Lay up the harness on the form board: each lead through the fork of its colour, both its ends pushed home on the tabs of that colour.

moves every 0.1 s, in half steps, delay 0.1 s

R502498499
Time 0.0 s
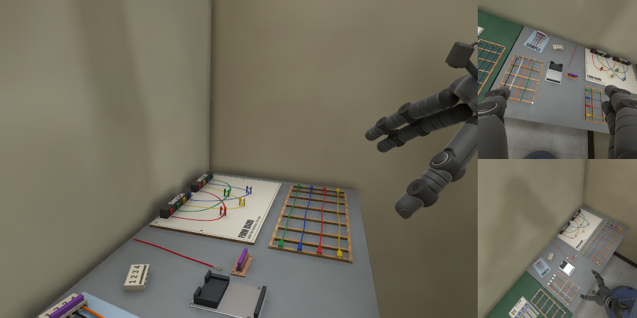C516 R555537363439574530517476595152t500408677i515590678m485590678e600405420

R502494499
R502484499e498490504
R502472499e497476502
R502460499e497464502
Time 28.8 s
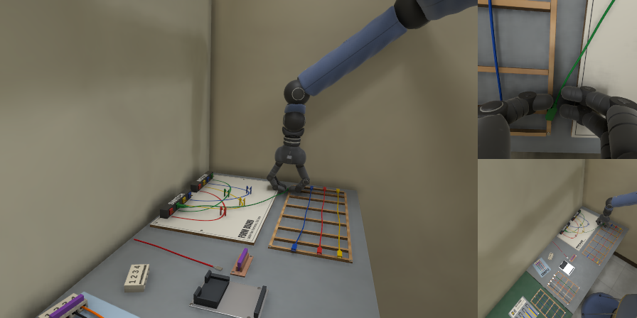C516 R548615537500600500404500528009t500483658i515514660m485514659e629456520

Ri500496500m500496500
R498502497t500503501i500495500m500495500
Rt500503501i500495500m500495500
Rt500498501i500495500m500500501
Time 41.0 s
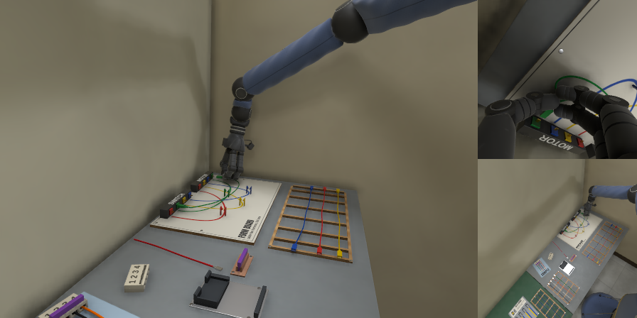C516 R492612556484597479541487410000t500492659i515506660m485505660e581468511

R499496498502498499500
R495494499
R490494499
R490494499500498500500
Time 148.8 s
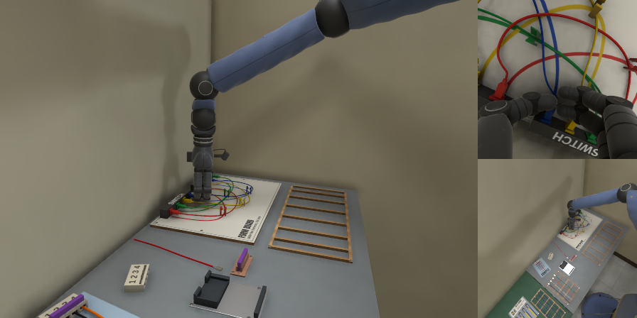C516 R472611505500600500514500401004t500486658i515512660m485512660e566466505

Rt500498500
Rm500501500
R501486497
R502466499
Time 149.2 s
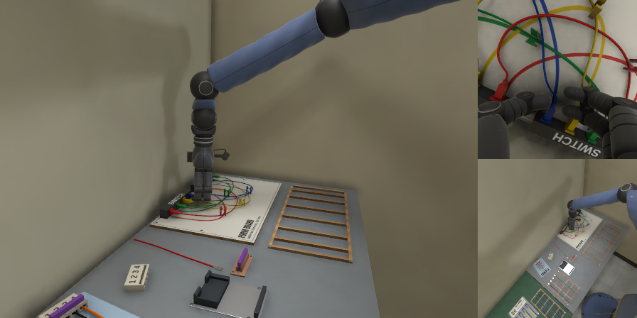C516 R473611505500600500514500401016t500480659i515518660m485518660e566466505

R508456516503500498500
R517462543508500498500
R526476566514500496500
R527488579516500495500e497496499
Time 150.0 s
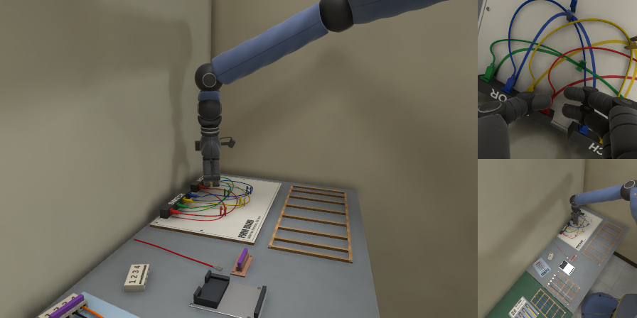C516 R478606524504599512515511402016t500480659i515518660m485518660e569462507

R503518501
R502506496
hold
hold
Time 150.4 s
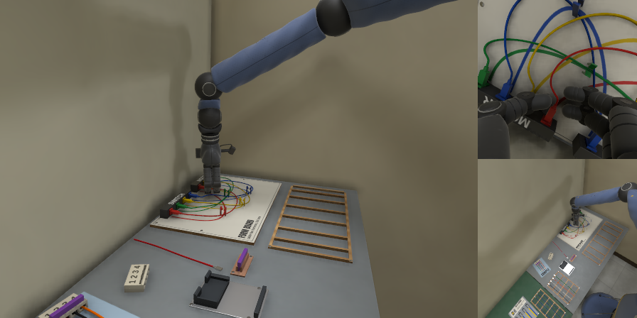C516 R479611525504599513515513402016t500480659i515518660m485518660e567464506

hold
Rt500506500i500495500m500495500
R501496497500502500500
Ri500495500m500495500
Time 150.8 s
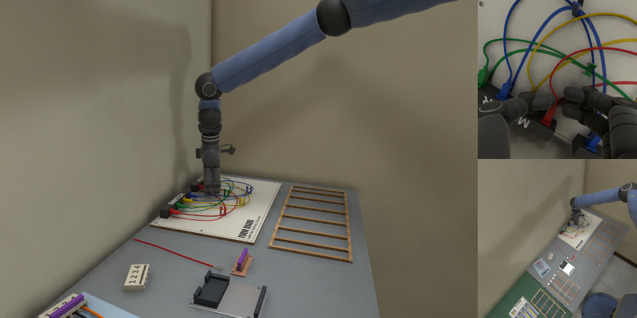C516 R479611525504599514515513402012t500482659i515517660m485516660e567465506

Rt500504500i500495500m500495500
Rt500503500i500495500m500495500
Rt500503500i500495500m500495500
Rt500504500i500495500m500495500
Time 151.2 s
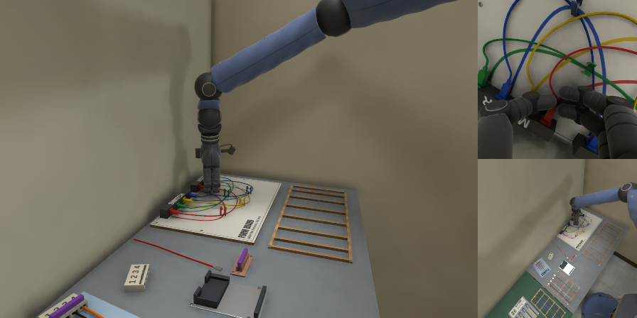C516 R479611525504599513514513402001t500487659i515511660m485510660e567465506

Rt500504500m500497500
Rt500501499i500498499m500498499
Rt500503498i500497498m500497498
hold
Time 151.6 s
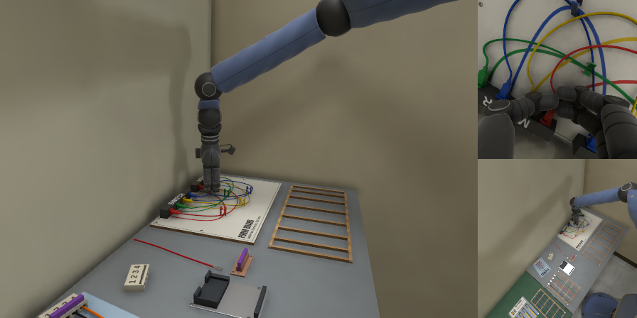C516 R479611525504599513514513402000t500490659i515507660m485507660e567465506

Rt500503498i500497499m500496498
hold
R497494499t500503498
R493494500i500498499m500496498
R488494500t500503498
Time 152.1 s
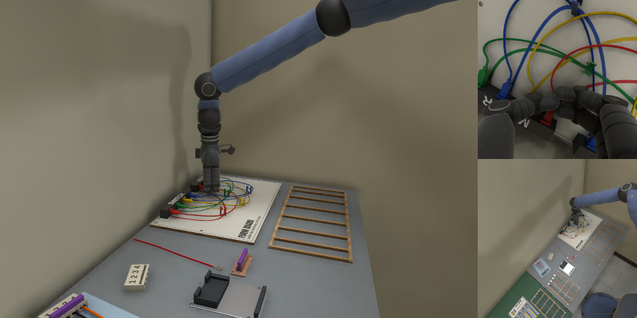C516 R478611525504599513514513402000t500492658i515505659m485507660e567465505

R487496501
R485496502
R480494502
R476494503m500494497
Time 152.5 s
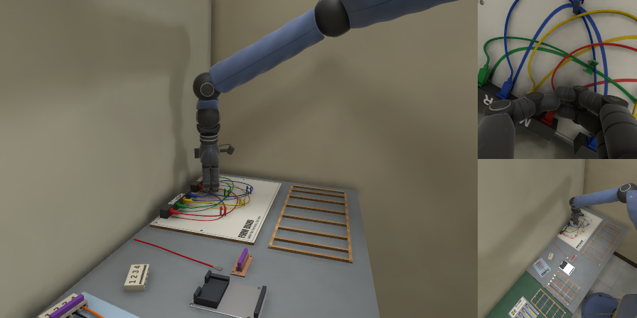C516 R478612526505599513514513402000t500493657i515505659m485508660e566465505

R501498497500500500500
R502496496t500501500m500494498
R502496499500500500500t500501500i500499499m500496498
Rt500501500i500499500
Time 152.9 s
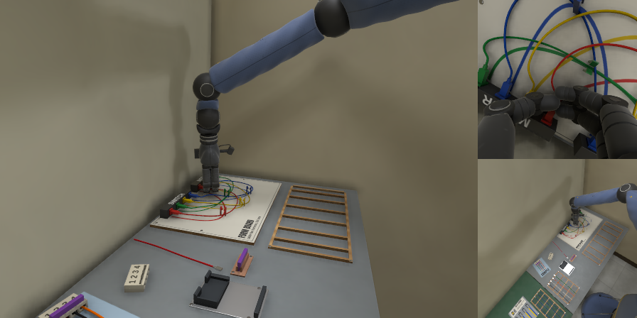C516 R478612525505599513515513402000t500492657i515505659m485508660e565465505

Rm500496498
R496494498t500502499i500498499m500495498
R496494498
R498494497t500500499i500500499m500498498
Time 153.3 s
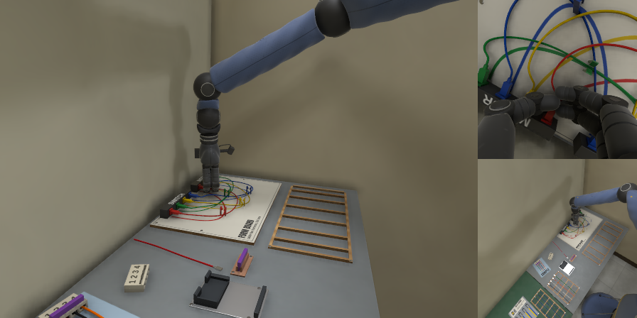C516 R478612525504599513515513402000t500492657i515505659m485508660e566465505

R501494495t500494500i500507500m500504499
R502494496t500489501i500511500m500510499
Rt500488502i500511501m500511500
Rt500490502i500508501
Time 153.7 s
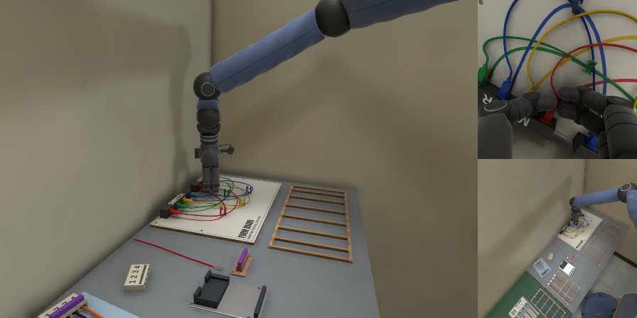C516 R478611525504599513515513402005t500485658i515512659m485513659e567465505

Rt500496501
Rt500499500
Ri500501500
R503496498t500501500
hold
R503496498
hold
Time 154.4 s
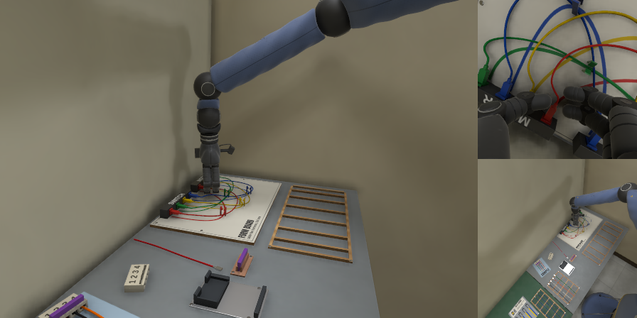C516 R478611525504599513514513402016t500480659i515518660m485519660e567465505

hold
R502476499t500498500i500503500m500502500
R503452498499502503500t500489500i500511500m500511500
R513424494497504507500t500482503i500519505m500519505
R525408492497506511500t500481509i500517508m500517508e568462531
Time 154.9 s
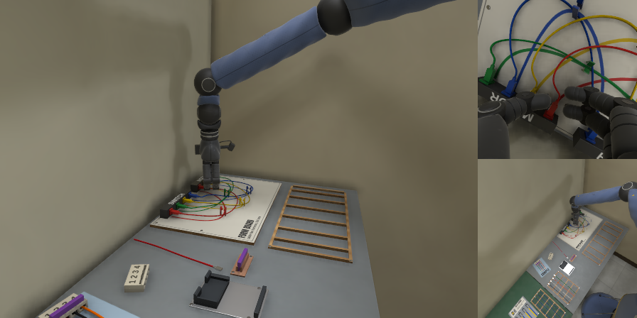C516 R478607525504599513514513402022t500477659i515521660m485521660e569463507

R538418486496510521500t500488508i500512507m500512507e601460539
R550440482493512527500t500494505i500507505m500506505e625476541
R559454481491514531500i500503502m500503502e644488537
R558462479492514533500t500497501
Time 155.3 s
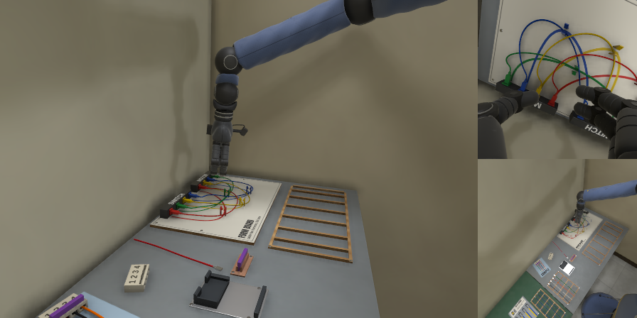C516 R485591523490599511506512401058t500459667i515539668m485539668e592455516

R559470478494516536500t500498501
R563474476495516538500t500501499
R570472476494516541500t500501499
R572470475495516543500t500501499
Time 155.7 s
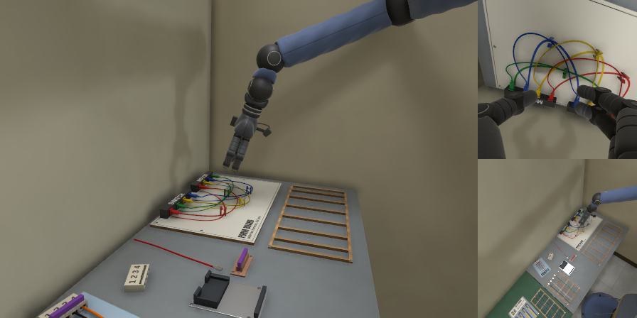C516 R497584519467594510492508401061t500457669i515540669m485540669e624454520

R575470473499516545500
R576470471501516548500
R569472475501514544500e620488474
R554478481502512534500
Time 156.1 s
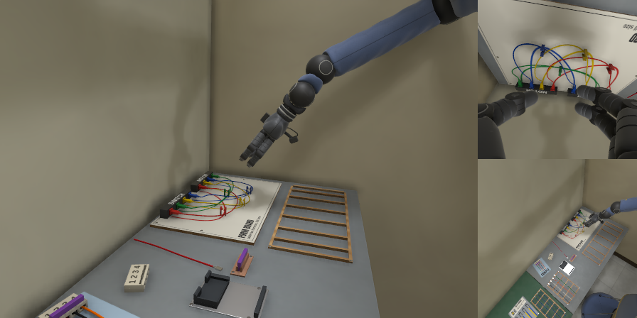C516 R512578514441579515478502402060t500458668i515540669m485540669e656451518

R533488489502506522500
R514496496502502511500
hold
hold
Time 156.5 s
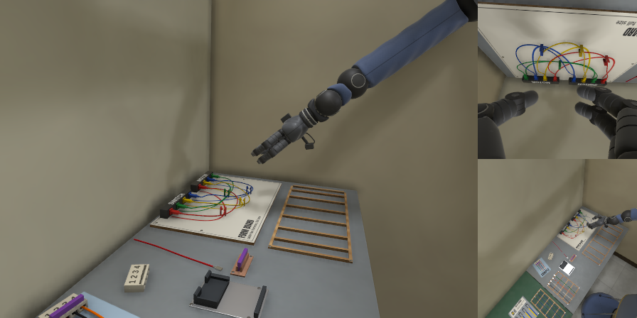C516 R519575512430568520472500404060t500458668i515540669m485540669e668450515

hold
R502496496
hold
R501496495
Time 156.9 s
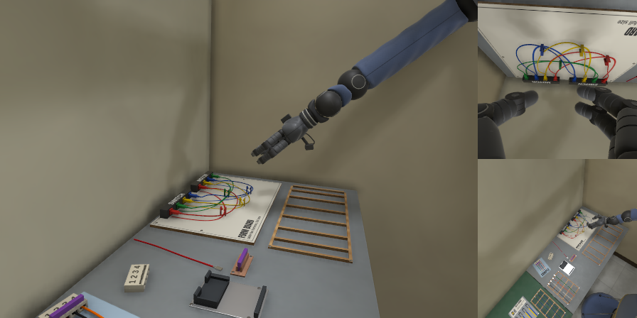C516 R519575512429568520472500404060t500458668i515540669m485540669e668450515

hold
hold
hold
hold
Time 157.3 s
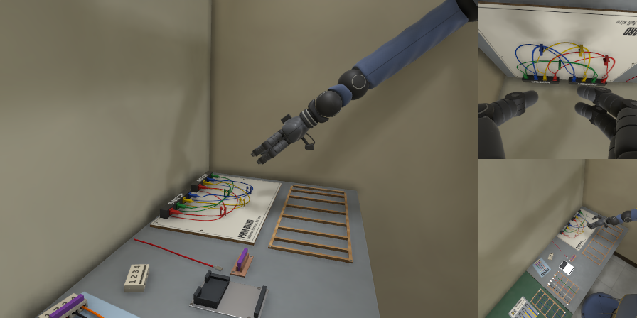C516 R519575512429568520472500404060t500458668i515540669m485540669e668450515

hold
hold
hold
hold
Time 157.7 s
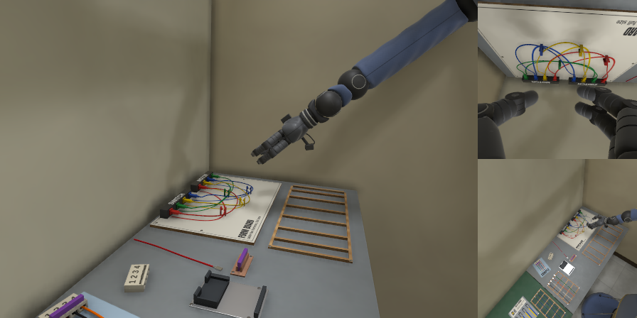C516 R519575512429568520473500404060t500458668i515540669m485540669e668450515

hold
hold
hold
hold
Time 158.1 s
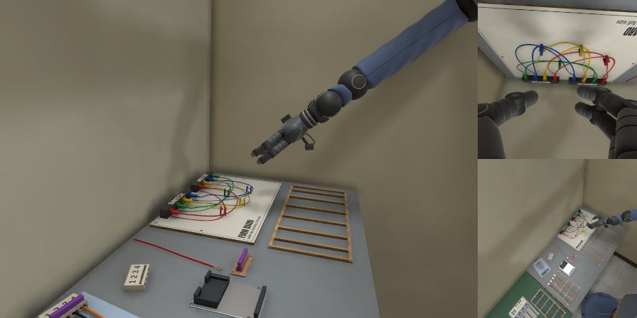C516 R519575512429568520473500404060t500458668i515540669m485540669e668450515

done
